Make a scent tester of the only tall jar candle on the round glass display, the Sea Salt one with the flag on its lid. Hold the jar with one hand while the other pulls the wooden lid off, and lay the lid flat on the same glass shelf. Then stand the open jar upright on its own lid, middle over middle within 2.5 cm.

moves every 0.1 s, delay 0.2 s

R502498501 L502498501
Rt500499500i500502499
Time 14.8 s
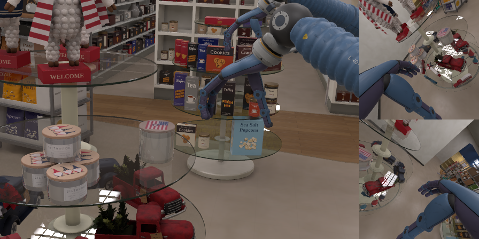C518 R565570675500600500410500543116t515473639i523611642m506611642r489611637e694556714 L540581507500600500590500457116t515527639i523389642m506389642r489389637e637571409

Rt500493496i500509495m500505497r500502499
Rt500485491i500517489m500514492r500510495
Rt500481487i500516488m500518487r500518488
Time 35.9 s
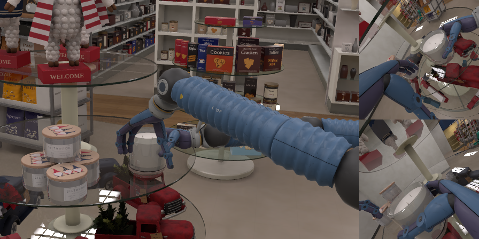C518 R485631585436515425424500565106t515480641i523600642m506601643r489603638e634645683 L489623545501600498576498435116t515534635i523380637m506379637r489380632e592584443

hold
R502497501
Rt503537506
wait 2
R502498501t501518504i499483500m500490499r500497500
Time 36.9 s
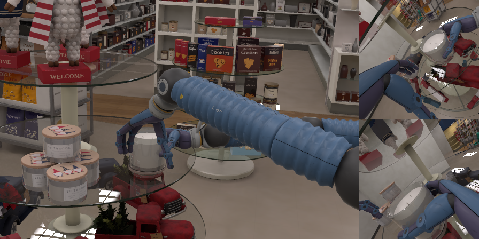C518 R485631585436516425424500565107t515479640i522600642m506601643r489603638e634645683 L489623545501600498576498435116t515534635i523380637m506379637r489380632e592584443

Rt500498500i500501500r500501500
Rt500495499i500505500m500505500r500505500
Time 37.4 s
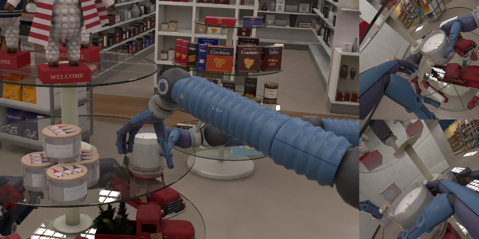C518 R486631585436516425424500565112t515477639i523604642m505604643r489605638e634644683 L489622545501600498576498435116t515534635i523380637m506379637r489380632e592584443

R506498506t500492495i500510494m500511493r500510494
R511497513t500489494i500510493m500511493r501510493
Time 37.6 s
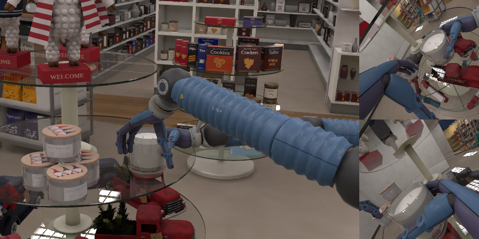C518 R486631585436516425424500565116t515472638i523611642m506611642r489613637e634644683 L489623544501600498576498435116t515534635i523380637m506379637r489380632e592584443

R519495522t500491495i500508495m500508495r500509494e512501520
R525493528t500496498i500504498r500505496e516498527
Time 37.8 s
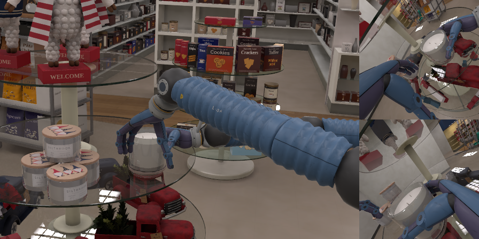C518 R486631586436516425424500565116t515467635i523617639m506618638r489620633e634645684 L489623544501600498576498435116t515534635i523380637m506379637r489380632e592584443

R529491532i501500500m501500500r500501499e521498532
R530492533i500499501m500498501r500498501e522498532
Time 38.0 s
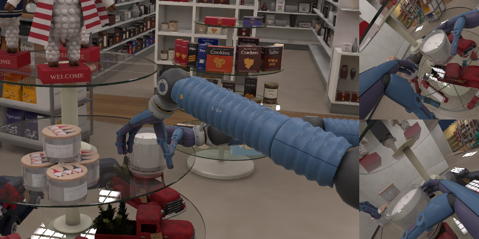C518 R489631590435516425424500565116t515461632i523623635m506624634r490626628e637645689 L489623545501600498576498435116t515534635i523380637m506379637r489380632e592584443

R530491533r500498502e523497531
R527493531m500498501r500497502e522497528
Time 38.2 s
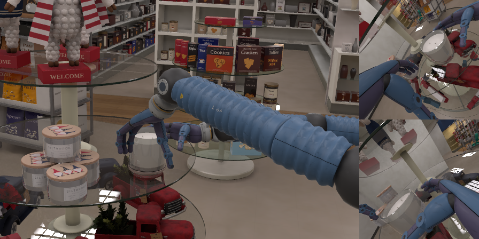C518 R495629597435516425425500566116t515460631i523624634m506625633r489628627e642644696 L489622545501600498576498435116t515534635i523380637m506379637r489380632e592584443

R521493524r500497502e518499521
R515496516e511499513
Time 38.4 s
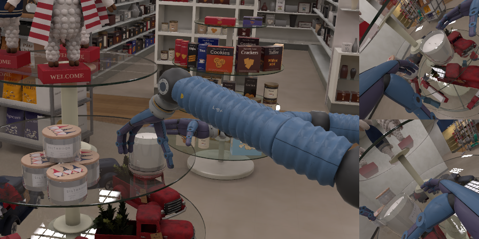C518 R501628604435516425425500566116t515460632i523623635m506624634r489626628e647644703 L490622545501600498576498435116t515534635i523380637m506379637r489380632e592584443

R508496508
R504498503 L502498500
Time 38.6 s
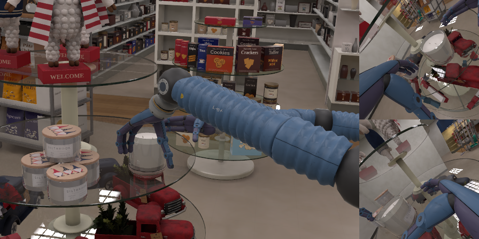C518 R506627609435516425424500566116t515460632i523623635m506623635r489625629e652643709 L490622545501600498576498435116t515534635i523380637m506379637r489380632e592584443

hold
hold
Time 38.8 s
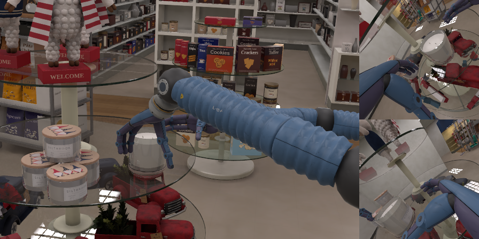C518 R507627611435516425424500565116t515460632i523623635m506623635r489623630e653643710 L489623545501600498576498435116t515534635i523380637m506379637r489380632e592584443

hold
hold
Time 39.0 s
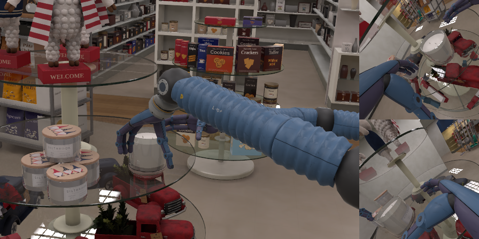C518 R508627611436516425424500565116t515460632i523623635m506623635r489623630e654643711 L489623544501600498576498435116t515534635i523380637m506379637r489380632e592584443

R502498501 L502498501
hold
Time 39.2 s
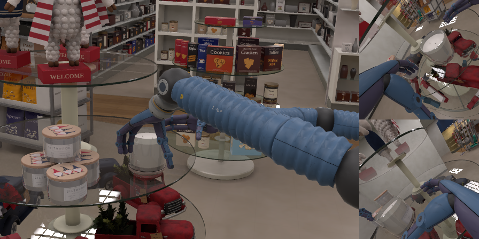C518 R508627611436516425424500565116t515460632i523623635m506623635r489623630e654643711 L489622545501600498576498435116t515534635i523380637m506379637r489380632e592584443

hold
hold
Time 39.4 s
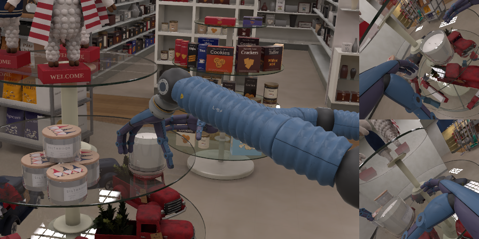C518 R508627611436516425424500565116t515460632i523623635m506623635r489623630e654643711 L490622545501600498576498435116t515534635i523380637m506379637r489380632e592584443

hold
hold
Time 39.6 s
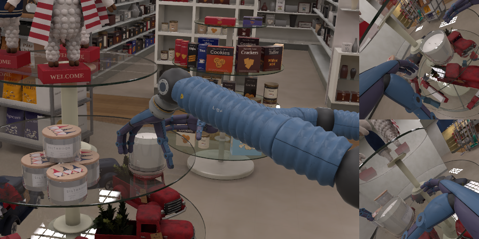C518 R508627611436516425424500565116t515460632i523623635m506623635r489623630e654643711 L490623545501600498576498435116t515534635i523380637m506379637r489380632e592584443

done
